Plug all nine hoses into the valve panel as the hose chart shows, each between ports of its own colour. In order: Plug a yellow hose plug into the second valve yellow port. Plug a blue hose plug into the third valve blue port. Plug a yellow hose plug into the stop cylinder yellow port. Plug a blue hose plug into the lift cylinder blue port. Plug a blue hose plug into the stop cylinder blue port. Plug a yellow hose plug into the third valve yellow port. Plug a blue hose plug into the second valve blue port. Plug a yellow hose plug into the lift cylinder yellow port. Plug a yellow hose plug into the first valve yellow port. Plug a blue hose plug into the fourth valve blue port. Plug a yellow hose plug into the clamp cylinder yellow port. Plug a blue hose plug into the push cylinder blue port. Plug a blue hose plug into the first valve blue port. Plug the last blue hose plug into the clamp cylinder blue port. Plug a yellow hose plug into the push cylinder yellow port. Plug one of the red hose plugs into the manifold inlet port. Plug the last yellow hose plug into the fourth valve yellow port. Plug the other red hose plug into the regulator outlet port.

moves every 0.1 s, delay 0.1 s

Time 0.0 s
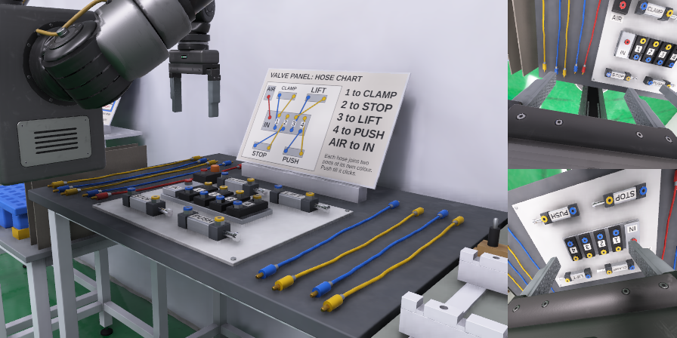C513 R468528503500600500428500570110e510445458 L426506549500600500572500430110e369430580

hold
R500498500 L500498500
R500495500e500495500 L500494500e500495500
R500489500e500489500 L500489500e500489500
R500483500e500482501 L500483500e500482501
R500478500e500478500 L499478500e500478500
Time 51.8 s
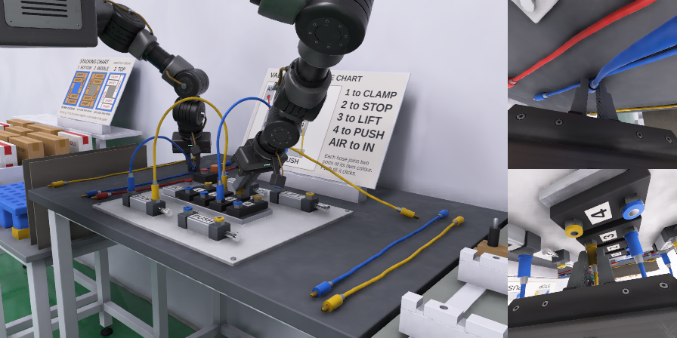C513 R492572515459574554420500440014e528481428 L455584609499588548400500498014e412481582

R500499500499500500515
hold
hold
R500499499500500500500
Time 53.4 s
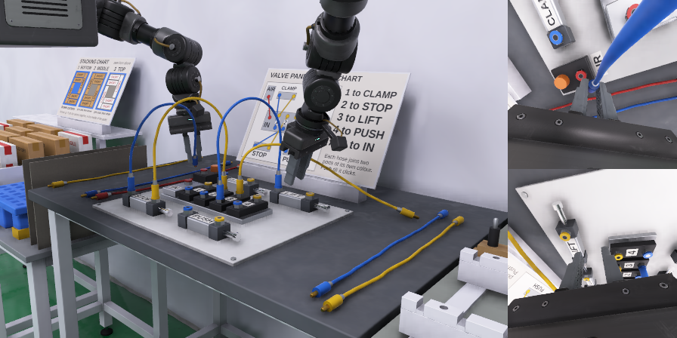C513 R525564503484594531437514423029e533463430 L461568564513599493404511476014e403474593

R563502492485487475500 L516492416469492493500
R563502497485487476500 L518493419470492494500
R563504500484487476500e493501541 L518493423472493494500
R564505505484487476500e490510545 L516495431476493495500
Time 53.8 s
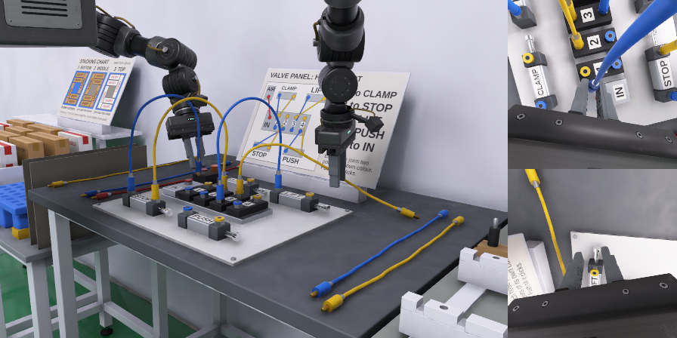C513 R549565500511599511456515411029e533458442 L467565533524588458408507462014e399486591

R562507507484488476500e487519546 L513498443481494496500
R558508510485489477500e484524547 L509502461487496497500
R552509512486489479500e480527544 L506503478492498498500
R539508510489491484500e482526534 L503503491
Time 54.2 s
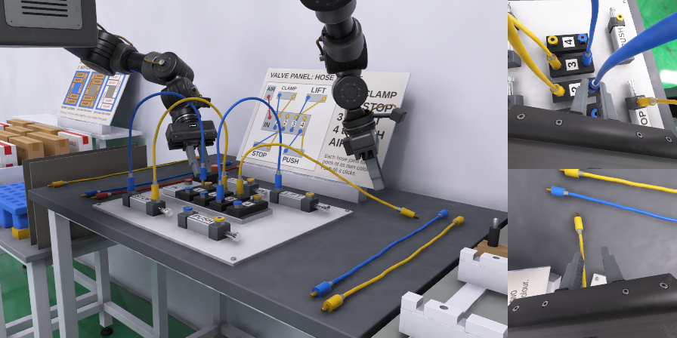C513 R572567502538592495474506404029e528464459 L472565514531575442411502455014e398497585

R525507507493494489500
R512505503496498494500
R504502501499499497500
hold
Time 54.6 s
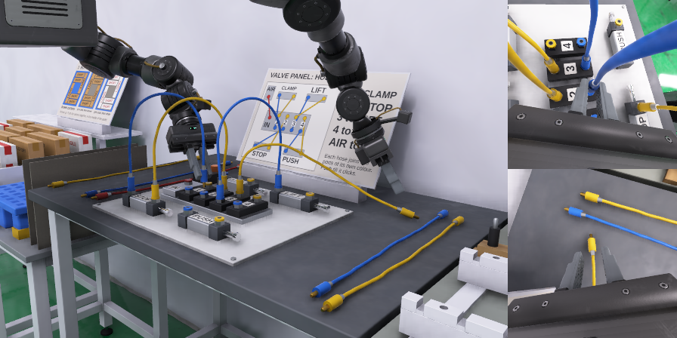C513 R581570504550586490481500402029e523471469 L472565512531574440411501455014e398499583

hold
hold
R503506500500499501500 L499503500
R505512499500497502500 L499506500
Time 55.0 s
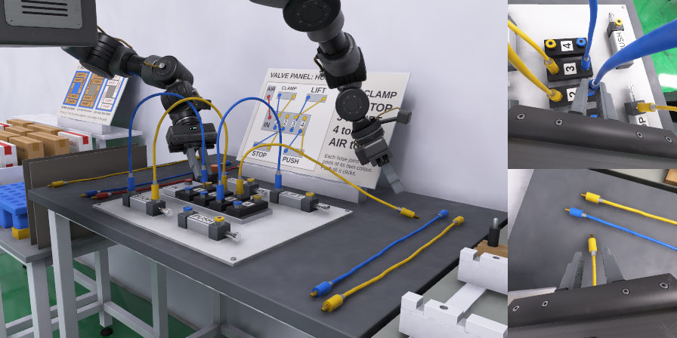C513 R581570505551586491482500402029e523471469 L472565512531574440411501455014e398499583

R508521499500495504500e492521501 L499508500
R511526498501494505500 L500507500
R511527498501495504500 L500507500
R510524499 L500506500
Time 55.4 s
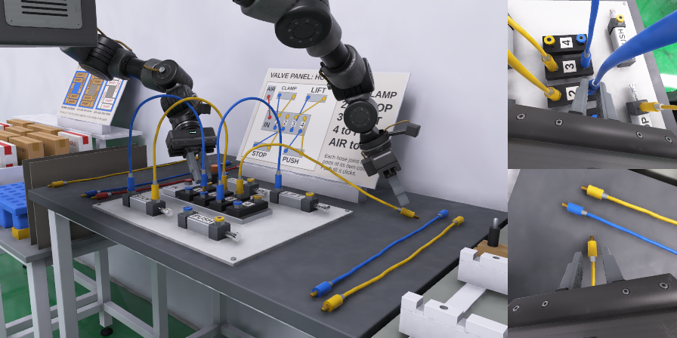C513 R585578504546589494488500401029e520478470 L472568512531574440411501455014e398500583

R506518499500499501500
R504511500500500500500
R502504501
hold
